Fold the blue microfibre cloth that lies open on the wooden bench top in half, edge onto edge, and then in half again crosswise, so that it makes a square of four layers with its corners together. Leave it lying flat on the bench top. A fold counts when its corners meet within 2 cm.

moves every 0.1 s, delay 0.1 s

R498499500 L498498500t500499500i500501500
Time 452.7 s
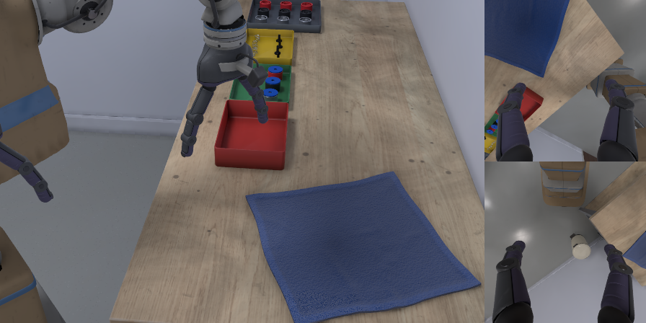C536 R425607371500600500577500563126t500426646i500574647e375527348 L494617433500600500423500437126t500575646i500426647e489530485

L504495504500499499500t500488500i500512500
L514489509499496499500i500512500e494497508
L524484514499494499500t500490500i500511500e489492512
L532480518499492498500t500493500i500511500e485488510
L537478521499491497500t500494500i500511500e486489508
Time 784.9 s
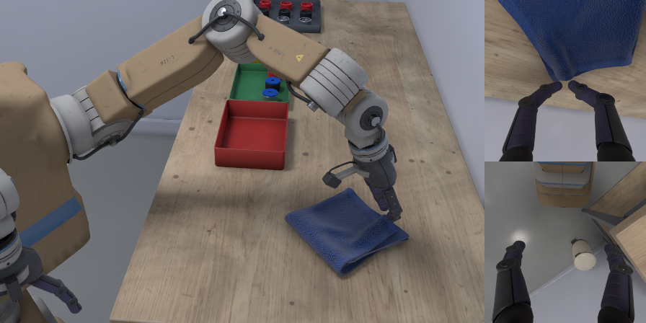C536 R425660371500600500577500563126t500426646i500574647e380586343 L563661438534593513467499594008t500513646i500488646e497586462

L498506500
L498505500
hold
hold
hold
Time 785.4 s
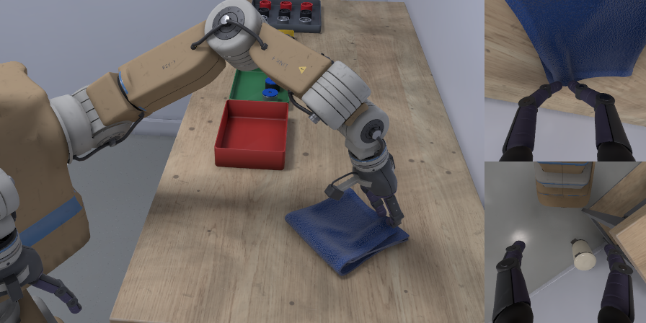C536 R425660372500600500577500563126t500426646i500574647e380586343 L563664438534593516459500591008t500513646i500488646e498588460

L498499502
L497500503
L497500503
L497500503501499500500
L497500502
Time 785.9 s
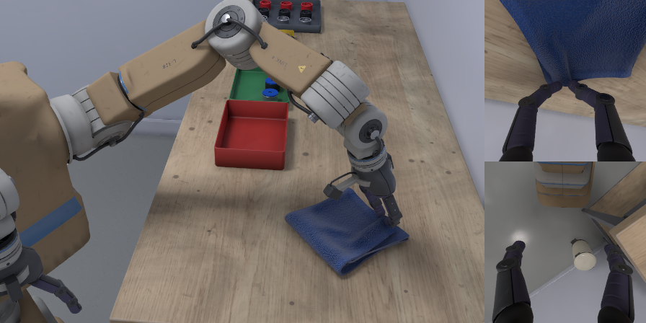C536 R425660372500600500577500563126t500426646i500574647e380586342 L563665439534593516459500591008t500513646i500488646e498588461

L497500501501500500500
L498501501
L499501500
L499501499
L499500498
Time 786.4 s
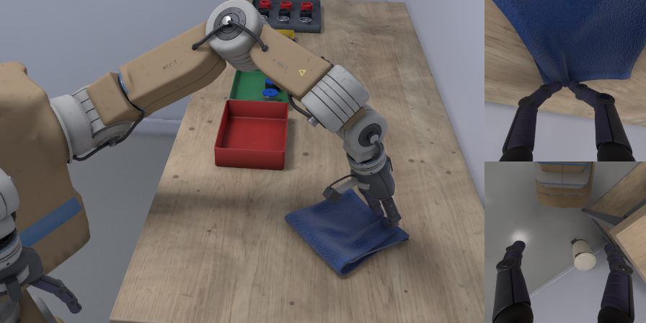C536 R425660372500600500577500563126t500426646i500574647e380586342 L563666439533593517458498591008t500513646i500488646e498589461

L499499499
hold
hold
L499498500
L499498499
L500498498
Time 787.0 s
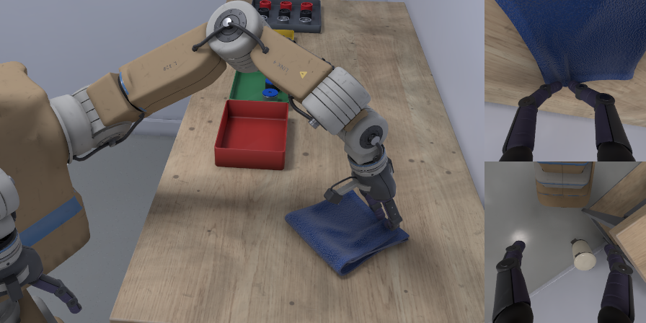C536 R425660372500600500577500563126t500426646i500574647e380586342 L563666438533593517459498591008t500513646i500488646e498589460

L500498498
L499499498
L499498498
hold
hold
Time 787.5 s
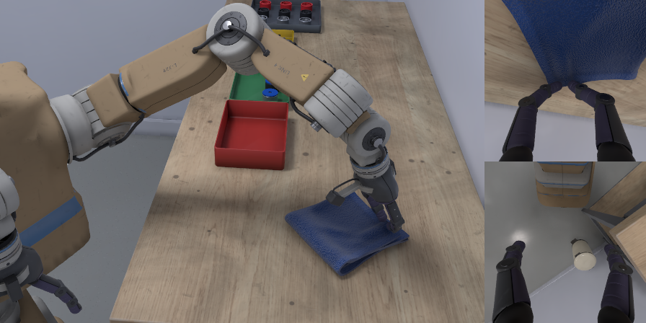C536 R425660371500600500577500563126t500426646i500574647e380586342 L564666437533593517459498591008t500513646i500488646e498589458

hold
L498495501
L498491502499501500500
L499485502500506499500
L501482501502511498500
L503486500503514498500
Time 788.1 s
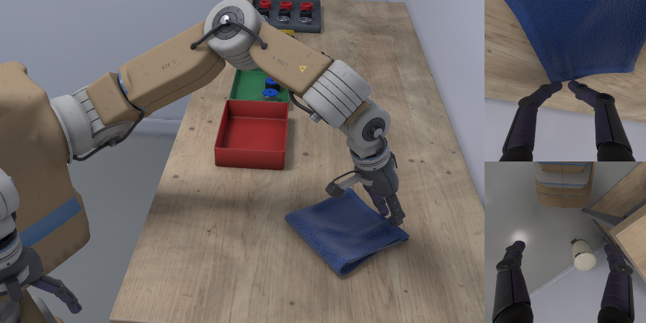C536 R425660372500600500577500563126t500426646i500574647e380586343 L564662438535592515464499593008t500513646i500488646e497588460

L505493499504517498500
L506497499504518497500
L506497499503518497500
L506497500503518498500
L507497499503517497500
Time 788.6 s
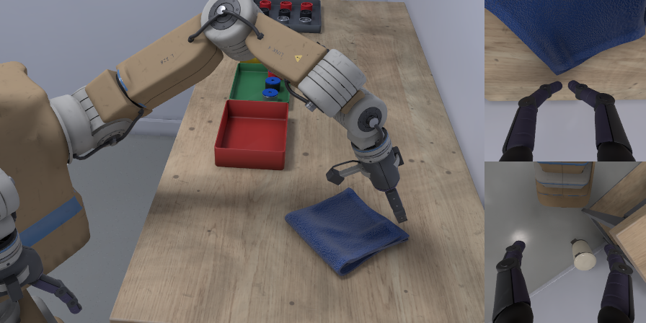C536 R425660372500600500577500563126t500426646i500574647e380586343 L568660437542590509495493600008t500513646i500488646e496586464

L507497498503517497500
L507497499503518497500
L508497499503518497500
L508498499503518498500
L507498498503518498500
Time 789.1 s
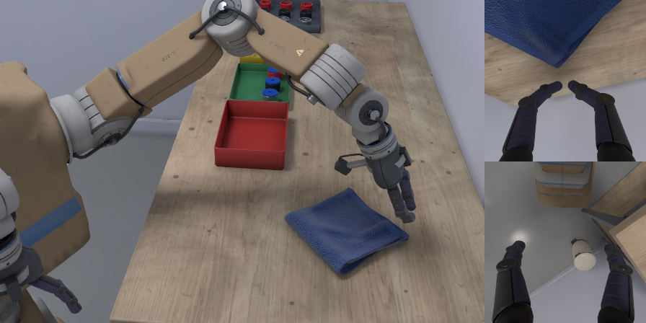C536 R425660372500600500577500563126t500426646i500574647e380586342 L573659436548588499527487595008t500513646i500488646e496586469

L507498498503517497500
L507497498503518497500
L507498499504518497500
L507499499503518497500
L507499499503518497500
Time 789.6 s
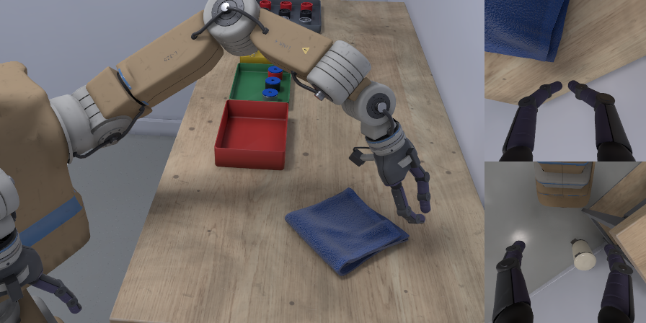C536 R425660372500600500577500563126t500426646i500574647e380586342 L578659435549586488556479580008t500513646i500488646e496587472

L506499498503518497500
L506500498503517497500
L506501498503517498500
L506501498503518498500
L506502498503518497500
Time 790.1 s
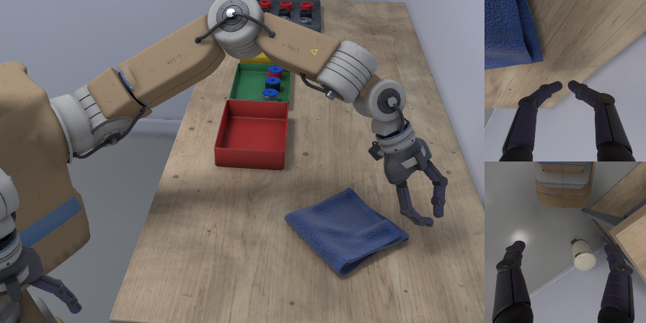C536 R425660371500600500577500563126t500426646i500574647e380586342 L583660433547585477578472557008t500513646i500488646e497590473

L506503498503518497500
L506503498503517497500
L506503498504517497500
L506503497503518497500
L506503497503518498500
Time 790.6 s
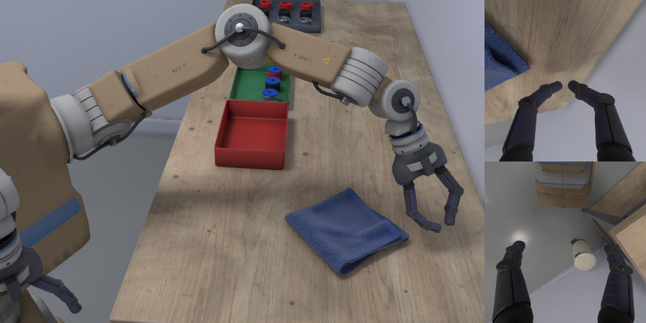C536 R425660372500600500577500563126t500426646i500574647e380586342 L587663432542585468590465526008t500513646i500488646e500594471

L504503498503514498500
L502502498502511498500
L500500499
L499499500500502499500
hold
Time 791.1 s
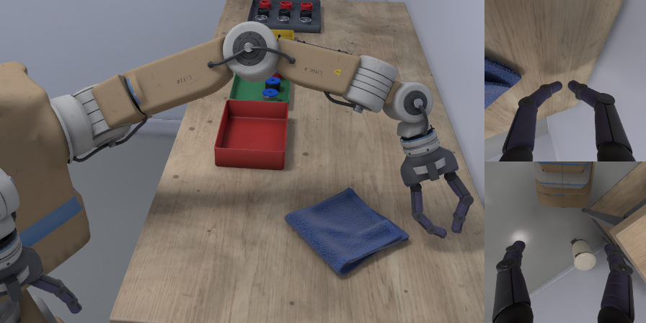C536 R425660371500600500577500563126t500426646i500574647e380586342 L589665430537585463593463506008t500513646i500488646e503599467

hold
L497486502t500506500i500494500
L495474504t500518500i500482500
L493466506t500528500i500472500
L491463508t500534499i500465500
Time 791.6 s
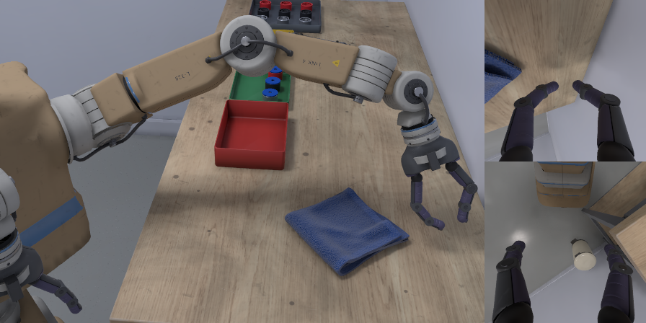C536 R425660371500600500577500563126t500426646i500574647e380586342 L589658432537585463592462506031t500525647i500477647e502597468

L489463511t500536500i500462500
L487464513t500533499i500467500
L484467516t500522499i500477499
L482468519t500509499
L481471521t500502500
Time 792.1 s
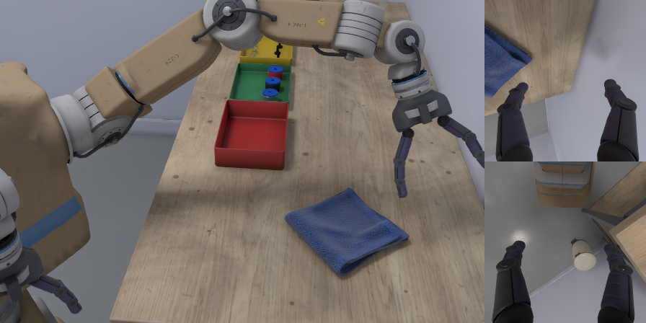C536 R425660371500600500577500563126t500426646i500574647e380586342 L583640438538585463592462506126t500574646i500428647e495586472

L480474522
L483480519500500501500
L487486514
L492493507
L496497502
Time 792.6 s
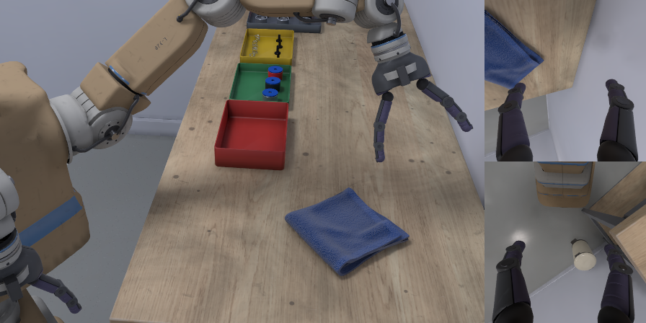C536 R425660372500600500577500563126t500426646i500574647e380586342 L575630448537585463592462506126t500575646i500426647e488579479

hold
L498498500
hold
hold
hold
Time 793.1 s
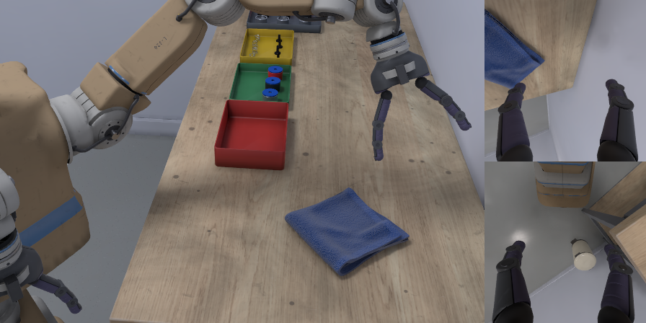C536 R425660372500600500577500563126t500426646i500574647e380586342 L575630448537585463593463506126t500575646i500426647e487578480

hold
hold
hold
hold
hold
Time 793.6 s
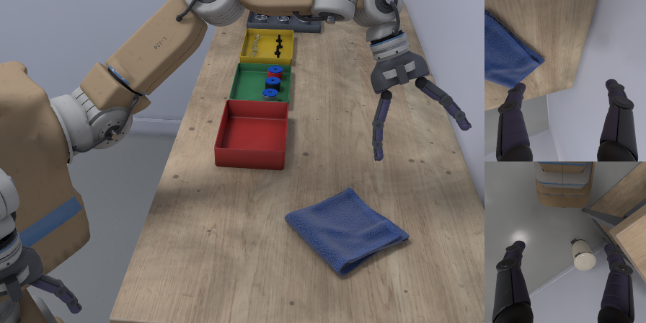C536 R425660371500600500577500563126t500426646i500574647e380586342 L575630448537585463593463506126t500575646i500426647e487578480

done
